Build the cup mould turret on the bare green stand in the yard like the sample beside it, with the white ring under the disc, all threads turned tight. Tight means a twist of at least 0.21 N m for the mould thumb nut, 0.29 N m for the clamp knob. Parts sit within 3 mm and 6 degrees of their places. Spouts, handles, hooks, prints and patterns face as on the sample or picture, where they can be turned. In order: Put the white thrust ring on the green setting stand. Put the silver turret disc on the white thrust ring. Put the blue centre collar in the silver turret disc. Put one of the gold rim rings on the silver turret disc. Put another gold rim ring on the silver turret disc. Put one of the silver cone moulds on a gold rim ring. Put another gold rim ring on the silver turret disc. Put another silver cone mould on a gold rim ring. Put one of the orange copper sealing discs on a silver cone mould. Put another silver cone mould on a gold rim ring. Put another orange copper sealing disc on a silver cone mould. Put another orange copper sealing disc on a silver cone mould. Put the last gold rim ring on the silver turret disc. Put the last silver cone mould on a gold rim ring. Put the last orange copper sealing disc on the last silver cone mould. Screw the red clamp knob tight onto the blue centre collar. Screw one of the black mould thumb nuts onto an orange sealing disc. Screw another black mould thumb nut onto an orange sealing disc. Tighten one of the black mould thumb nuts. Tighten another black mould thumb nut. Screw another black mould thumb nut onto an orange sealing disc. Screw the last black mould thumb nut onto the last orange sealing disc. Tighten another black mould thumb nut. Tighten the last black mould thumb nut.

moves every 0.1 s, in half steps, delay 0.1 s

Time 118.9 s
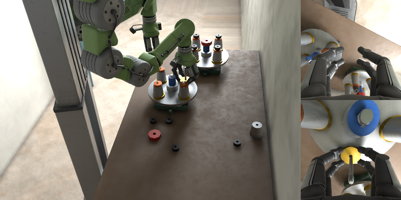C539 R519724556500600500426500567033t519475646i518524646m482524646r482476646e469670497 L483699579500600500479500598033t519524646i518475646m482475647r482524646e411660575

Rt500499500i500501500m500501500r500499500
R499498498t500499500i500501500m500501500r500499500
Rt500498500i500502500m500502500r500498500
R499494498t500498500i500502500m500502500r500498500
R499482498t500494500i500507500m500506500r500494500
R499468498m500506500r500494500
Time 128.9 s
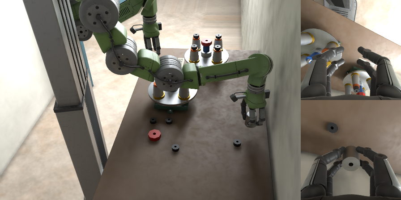C539 R575722489501600500487500599023t519481646i518520646m482519646r482481646e496663483 L484699579500600500479500598033t519524646i518475646m482475647r482524646e410660575

R426422589
R422434596
R420446600
R417456602
R414464602
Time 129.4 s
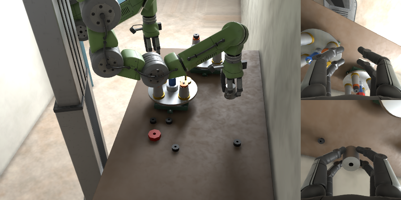C539 R556705512501600500487500599023t519481646i518520646m482519646r482481646e483663489 L484699579500600500479500598033t519524646i518475646m482475647r482524646e411660575

R413470603e460488524
R411474605
R410476606
R413478603
R422476596
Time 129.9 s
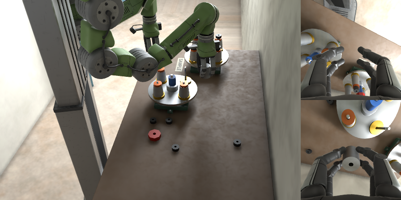C539 R534699538501600500487500599023t519481646i518520646m482519646r482481646e475661495 L483699579500600500479500598033t519524646i518475646m482475647r482524646e411660575

R431482582
R446498563
R462516544
R477524523
R489520509
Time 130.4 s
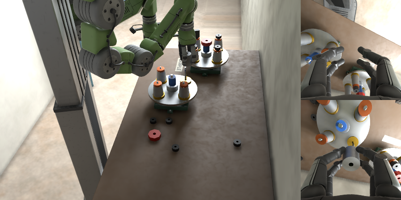C539 R520698555500600500487500599023t519481646i518520646m482519646r482481646e472662500 L483699579500600500479500598033t519524646i518475646m482475647r482524646e411660575

R496510501
hold
R499498498
hold
R499500498
R500506497
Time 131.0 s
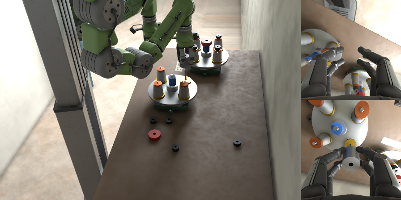C539 R519701556500600500486500599023t519481646i518520646m482519646r482481646e472663500 L483699579500600500479500598033t519524646i518475646m482475647r482524646e411660575

R500512497
R499516498
R499520498e497506497
R499532498e495508494
R497544497
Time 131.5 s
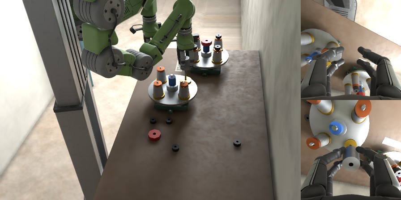C539 R519705556500600500486500599023t519481646i518520646m482519646r482481646e471665500 L483699579500600500479500598033t519524646i518475646m482475647r482524646e410660575

R497558497
R499562498
R499552498
R499532498
R499512498
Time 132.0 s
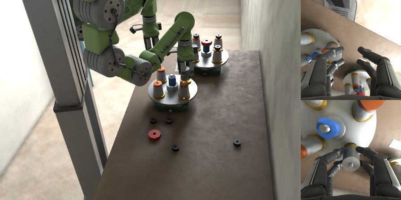C539 R519719555500600500486500599023t519481646i518520646m482519646r482481646e470671498 L484699579500600500479500598033t519524646i518475646m482475647r482524646e410660575

R499502498
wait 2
R499500498t500506498i500492497m500492497r500508497
Rt500499500i500499500m500499500r500501500
R499498498500498500500i500501500m500501500r500499500
Rt500498500i500501500m500501500r500498500
R499498498t500498500i500502500m500502500r500498500
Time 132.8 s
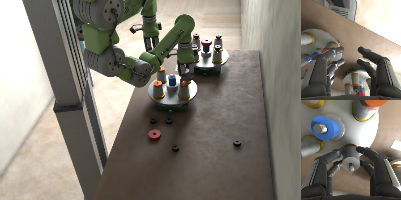C539 R519720556500600500486500599026t519480646i518521646m482521647r482480647e470671498 L483699579500600500479500598033t519524646i518475646m482475647r482524646e411660575

R499494498t500497500i500503500m500503500r500498500
R499482498t500493500i500508500m500508500r500492500
R499468498i500507500m500507500r500493500
R499446498i500504500m500505500
R499430496
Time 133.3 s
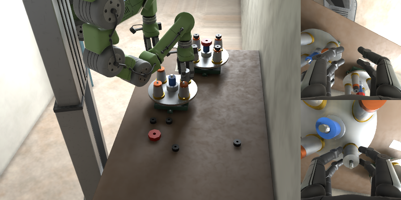C539 R519715555500600500486500599040t519472646i518529646m482528647r482472647e470669498 L483699579500600500479500598033t519524646i518475646m482475647r482524646e411660575

R504432483
R507448465
R513472436
R520490411
R526502387
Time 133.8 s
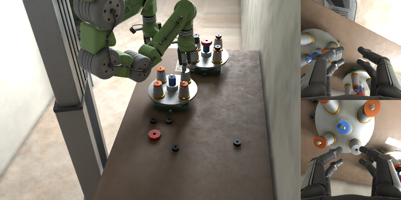C539 R521702546500600501486499599041t519472646i518529646m482529647r482471647e469664493 L483699579500600500479500598033t519524646i518475646m482475647r482524646e411660575

R528508371
R529514363e466490450 Le500502500
R530520362497502500500
R530526364
R530530364
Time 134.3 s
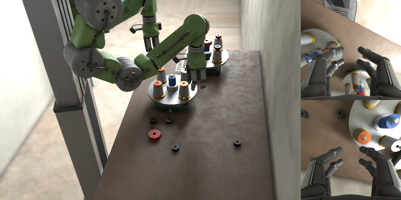C539 R529705514499600501486499599041t519472646i518529646m482529647r482471647e462664482 L483699579500600500479500598033t519524646i518475646m482475647r482524646e411660575

R530532364
R532532363
R527530364
R523530363
R520530362
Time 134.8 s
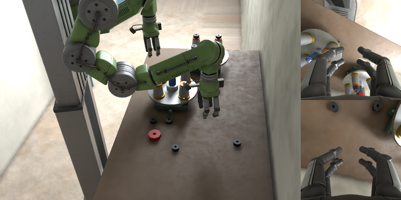C539 R536713480499600501486499599041t519472646i518529646m482529647r482471647e462666478 L483699579500600500479500598033t519524646i518475646m482475647r482524646e411660575

R519532361
R517530362
R517530362
R517530362
R517530362
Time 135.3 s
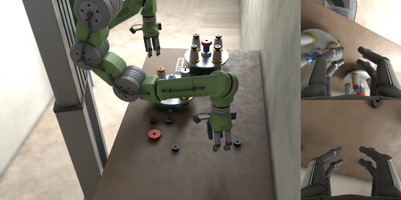C539 R541721445499600501486499599041t519472646i518529646m482529647r482471647e472666470 L483699579500600500479500598033t519524646i518475646m482475647r482524646e411660575

R517530362
R517530362
R517530365
R517528374
R514528397
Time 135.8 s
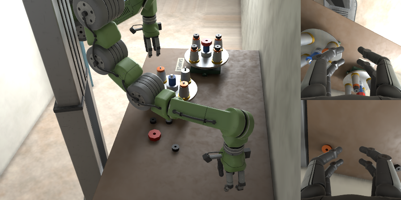C539 R546729410499600501486499599041t519472646i518529646m482529647r482471647e485663453 L484699579500600500479500598033t519524646i518475646m482475647r482524646e411660575

R509528423
R506526455
R503520479
R502510496
hold
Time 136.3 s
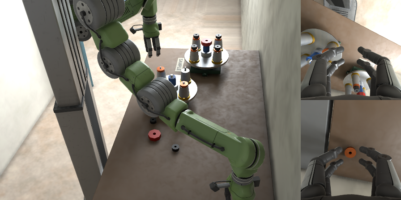C539 R548736396499600501486499599042t519472646i518529646m482529647r482471647e491660446 L484699579500600500479500598033t519524646i518475646m482475647r482524646e411660575

hold
hold
R500512500t500502500i500498500m500497500r500503500
R500524500t500505500i500495500m500495500r500505500
R498524501m500495500r500505500
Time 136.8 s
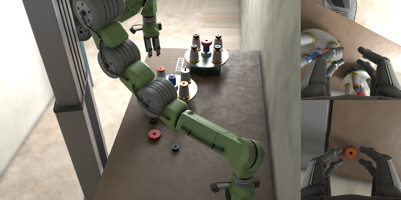C539 R548738396500600500486500599040t519473646i518528646m482528647r482472647e491660445 L484699579500600500479500598033t519524646i518475646m482475647r482524646e411660575

R500512503t500505500i500495500m500495500r500505500
Rt500505500i500495500m500495500r500505500
R497502503i500495500m500495500r500505500
Rt500505500i500495500m500495500r500505500
Rt500504500i500495500m500495500r500505500
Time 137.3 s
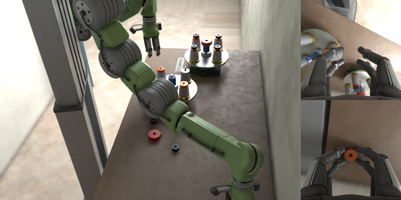C539 R548740396500600500486500599024t519480646i518521646m482522647r482479647e491660445 L483699579500600500479500598033t519524646i518475646m482475647r482524646e411660575

Rt500504500i500495500m500495500r500505500
Rt500504500i500495500m500495500r500505500
Rt500505500i500495500m500495500r500505500
Rt500505500i500495500m500495500r500505500
Rt499500500i500499500m500498500r500505500
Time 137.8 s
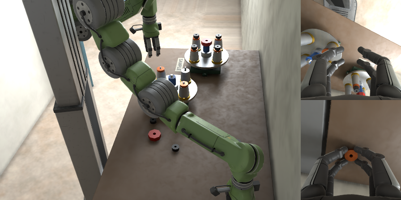C539 R548740396500600500486500599012t519486647i518515647m482517647r482486647e491660445 L483699579500600500479500598033t519524646i518475646m482475647r482524646e411660575

Rt500502499i500497499m500497499r500503499
Rt500505498i500492497m500492497r500507497
Rt500509497i500487495m500487495r500511495
Rt500509496i500486494m500486494r500512494
R497500503m500488495r500512495
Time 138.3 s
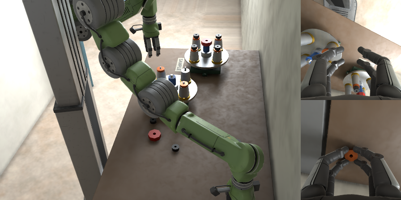C539 R548740396500600500486500599008t519488646i518512646m482514646r482488646e491660445 L484699579500600500479500598033t519524646i518475646m482475647r482524646e411660575

R497488505i500488495
R496474511
R498450528t499508497
R497432551
R492424582
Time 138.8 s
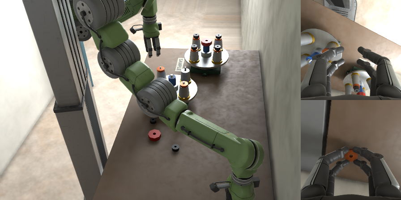C539 R548734399500600500486500599008t519489646i518512646m482514646r482488646e488662450 L484699579500600501479499598033t519524646i518475646m482475647r482524646e411660575

R489424606
R489430621
R490436628
R490446634
R488454635
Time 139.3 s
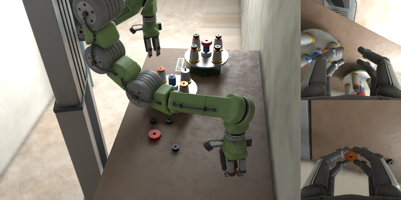C539 R546716427500600499486501599008t519488646i518512646m482514646r482488646e477664466 L483699579500600501479499598033t519524646i518475646m482475647r482524646e411660575

R490460637
R488464638
R490468640
R488474641
R489478642
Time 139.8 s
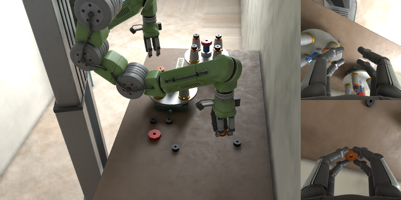C539 R543707462500600499486501599008t519488646i518512646m482514646r482488646e469663476 L483699579500600500479499598033t519524646i518475646m482475647r482524646e411660575

R487480642503502500500
R477482640
R467484638
R460486636
R457486636
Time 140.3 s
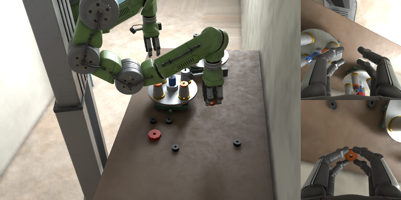C539 R537702497500600499487501599008t519488646i518512646m482514646r482488646e466664482 L484699579500600500479500598033t519524646i518475646m482475647r482524646e411660575

R457486636
R459486638
R459486638
R459486635
R459486626
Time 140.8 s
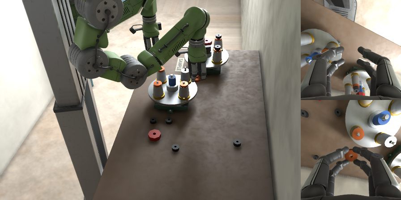C539 R527699531500600499487501599008t519488646i518512646m482514646r482488646e469663491 L483699579500600500479500598033t519524646i518475646m482475647r482524646e411660575

R463490612
R472504589
R479516564
R488522535
R495520515
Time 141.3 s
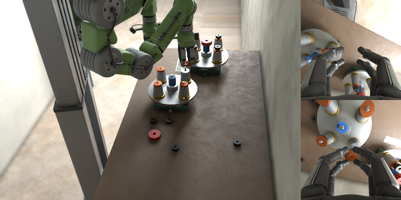C539 R519700555500600499487501599008t519488646i518512646m482514646r482488646e472665500 L483699579500600500479500598033t519524646i518475646m482475647r482524646e411660575

R498512504
hold
hold
hold
hold
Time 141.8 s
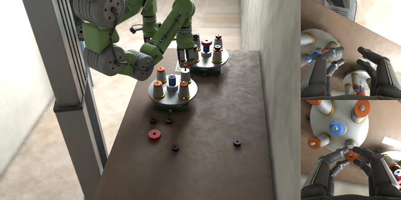C539 R519702556500600500487500599008t519488646i518512646m482514646r482488646e472666501 L483699579500600500479500598033t519524646i518475646m482475647r482524646e411660575

hold
hold
R497500497
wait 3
R500504497
R500510497
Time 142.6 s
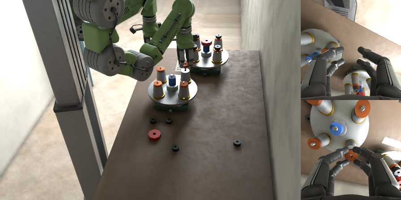C539 R519703556500600500487500599008t519488646i518512646m482514646r482488646e472666500 L483699579500600500479500598033t519524646i518475646m482475647r482524646e411660575

R500512497
R499512498
R499516498
R499520498
R499518498
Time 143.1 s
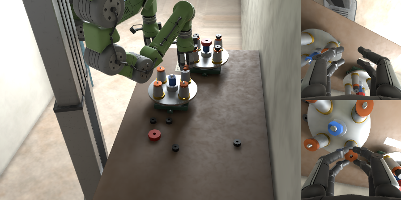C539 R519707555500600500487500599008t519488646i518512646m482514646r482488646e472669500 L483699579500600500479500598033t519524646i518475646m482475647r482524646e411660575

R499514498
hold
hold
hold
R497500497500498500500t499507497i500492497m500492497r500508497
Rt500502499i500497499m500497499r500503499
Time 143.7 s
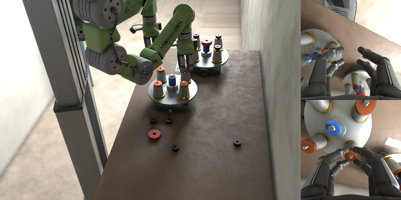C539 R519709555500600500487500599008t519488646i518512646m482514646r482488646e471670500 L483699579500600500479500598033t519524646i518475646m482475647r482524646e411660575

R499500498500498500500t500499500i500501500m500501500r500499500
Rt500499500i500501500m500501500r500499500
R499498498t500498500i500502500m500502500r500498500
R499494498t500498500i500502500m500502500r500498500
R497484497500498500500t500493500i500506500m500506500r500494500
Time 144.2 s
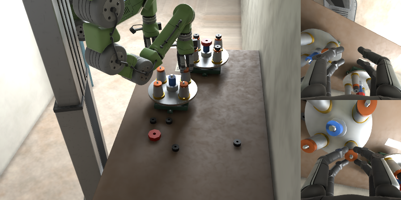C539 R519709555500600500486500599013t519486646i518515646m482516646r482486646e471670500 L483699579500600500479500598033t519524646i518475646m482475647r482524646e411660575

R496474493500492500500t500488500i500512500m500511500r500487500 L502500499
R487468477500476500500t499484500i500516500m500516500r500484500 L511498498
R477470459500456500500t499485500i500516500m500515500r500484500 L527498500
R464478435500432500500m500509500 L554498501
R456488414500412500500 L582498502
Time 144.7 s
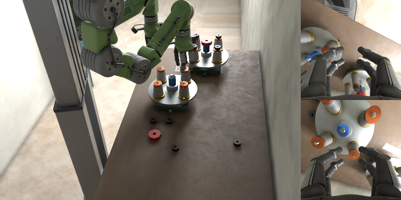C539 R516702550500600500464500593048t518468646i518531646m482533646r482469646e467666494 L487699580500600500479500598033t519524646i518475646m482475647r482524646e417661575

R448496399500394500500 L612496503
R446500393497388500500e455492449 L630496506e626492507
R448510399497392500500 L637496507e626478507
R451524408500398500500e456512459 L631496510e620472506
R448546405500396500500e462510466 L613496513e602480507
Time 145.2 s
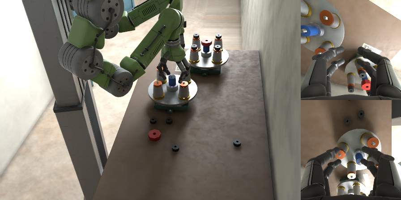C539 R503702525500600501404500529054t518465646i518535646m482534646r482465646e449667474 L517699581498600500479499598033t519524646i518475646m482475647r482524646e448658577

R444560400500392500500 L588496516
R440568393500386497500 L556496533
R437568393500386497500 L529496554
R441570400499390498500e380448478 L513498569e509504508
R448572410499400498500e392456510 L512498572e520494517
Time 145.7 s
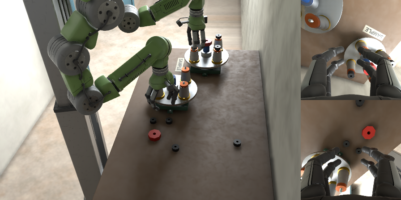C539 R490718499500600501422500437054t518465646i518535646m482534646r482465646e420666462 L534698590499600500479500598033t519524646i518475646m482475647r482524646e462656579

R463568434499426498500 L510502557
R477562456499450498500 L506506537
R490544477499472498500 L503502516
R495530486
R499514493 L499500498
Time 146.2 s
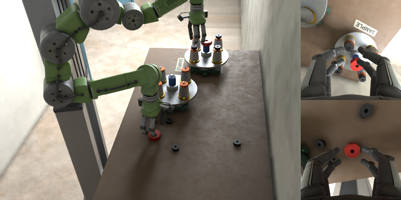C539 R483733486500600501462501407054t518465646i518535646m482534646r482465646e408663468 L536699600500600500479500598033t519524646i518475646m482475647r482524646e464656582

R500504497499500498500
hold
Re500516500
hold
Re503514500
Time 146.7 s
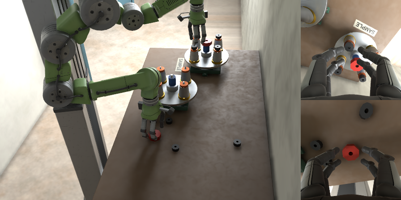C539 R483734486501600500462500407054t518465646i518535646m482534646r482465646e408664467 L536699600500600500479500598033t519524646i518475646m482475647r482524646e464656582

hold
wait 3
L499498498
hold
hold
hold
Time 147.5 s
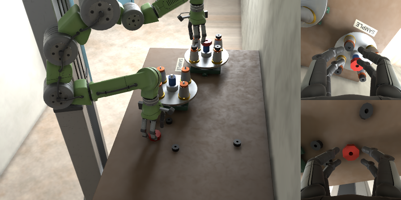C539 R483734486501600500462500407054t518465646i518535646m482534646r482465646e408664467 L536699600500600500479500598033t519524646i518475646m482475647r482524646e464656581

R497516500500498500500t500505500i500495500m500495500r500505500
R497532500
R497530500500498500500t500505500
R500518500500498500500t500505500i500496500m500496500r500505500
Rt500505500i500496500m500496500r500505500
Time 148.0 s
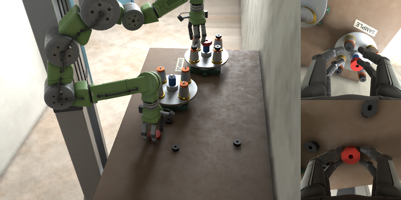C539 R483739486500600500464500407044t518471646i518530646m482530646r482470646e409665467 L536699600500600500479500598033t519524646i518475646m482475647r482524646e464656581

Rt500505500i500496500m500496500
Rt500505500i500496500m500496500r500504500
Rt500505500i500496500m500496500r500504500
Rt500499500i500496500m500501500r500504500
Ri500501500m500501500r500504500
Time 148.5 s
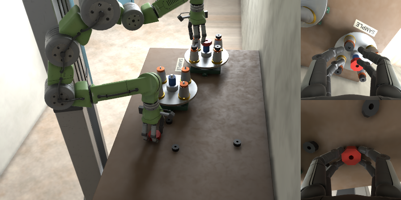C539 R483739486500600500464500407035t518476647i518526647m482527647r482475647e409665467 L536699600500600500479500598033t519524646i518475646m482475647r482524646e464656581

Rt500504499i500496499m500495499r500504499
Rt500510498i500489497m500488497r500510497
Rt500510497i500487496m500486496r500511496
R500498500i500488497r500511497
R500488500
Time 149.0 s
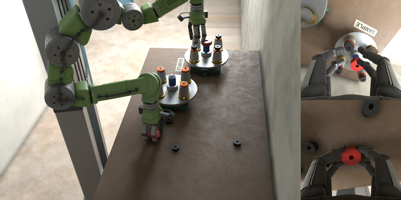C539 R483739486500600500464500407031t518477646i518525646m482525646r482477646e409665467 L536699600500600500479500598033t519524646i518475646m482475647r482524646e464656581

R501474504500496500500t500508498m500489497
R503452513500490500500
R510432526500482500500
R518416548500468500500
R524410570500452500500t500510497i500486496m500486496r500513496
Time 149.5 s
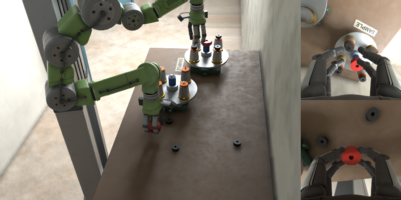C539 R485726491501600500476500403031t519478646i518525646m482525646r482477646e413665462 L536699600500600500479500598033t519524646i518475646m482475647r482524646e464656581

R531412587500440500500t500511496i500485495m500484495r500515495
R536420599500432503500i500484495
R540430609500426503500r500515495
R539438614501424502500
R538446616503422500500
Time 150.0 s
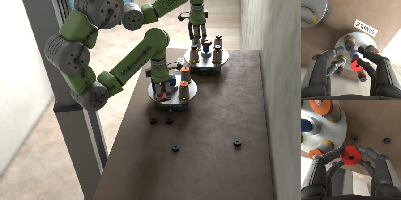C539 R494707516500600499535499406030t519478646i518524646m482525646r482478646e440665466 L536699600500600500479499598033t519524646i518475646m482475647r482524646e464656581

R540450612503424500500
R535458600502432499500
R530470583502442499500
R523494562502454499500
R517516544503466500500
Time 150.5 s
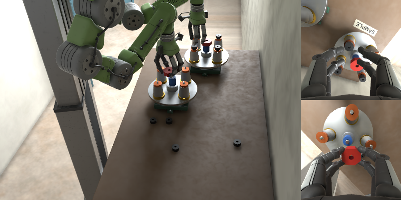C539 R502698540500600499580499440030t519478646i518524646m482525646r482478646e457659483 L536699600500600500479500598033t519524646i518475646m482475647r482524646e464656581

R508526525503480500500
R504522510
R501512502502498499500
hold
hold
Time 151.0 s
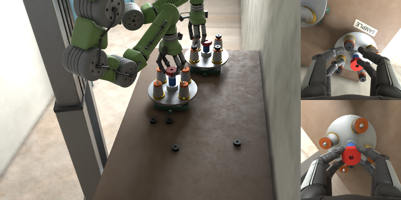C539 R504703544500600500585500448030t519478646i518524646m482525646r482478646e458661485 L536699600500600500479500598033t519524646i518475646m482475647r482524646e464656581

hold
R496506498500484500500e497494497
R496514498500468500500
R496516498500468500500
R497514500500482500500
R499506498500516500500
